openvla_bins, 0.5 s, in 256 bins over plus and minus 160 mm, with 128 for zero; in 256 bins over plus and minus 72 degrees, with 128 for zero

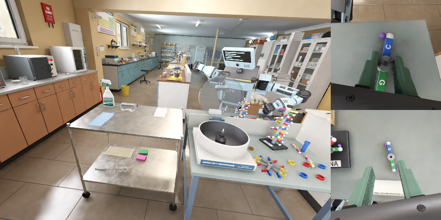R 560 -127 1383, -1 100 3, -99 0 -13, 36. L 1032 70 1480, 23 45 86, 91 21 -35, 23. Base. Camera 618, 6 -92 -40

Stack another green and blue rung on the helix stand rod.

128 128 128 128 128 128 84 104 61 84 129 122 125 1 128 128 128
